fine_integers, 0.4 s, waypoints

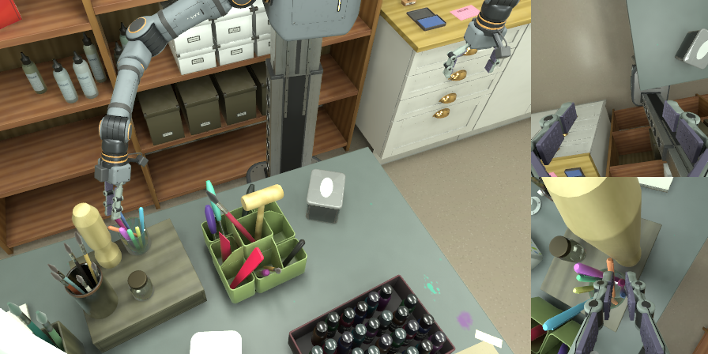R 507 -640 247, 44 -25 -86, -74 -64 -19, 16. L 402 337 481, 0 0 -100, 0 -100 0, 106. Camera 1224 -354 1240, -60 11 -79, 18 98 0
50676,-64042,24673,26982,-13132,8145,1592,40172,33664,48098,-31401,-6,20,10600

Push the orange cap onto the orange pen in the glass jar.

52807,-63539,24491,25602,-14705,6342,1592,40244,33661,48076,-31412,-6,14,10600
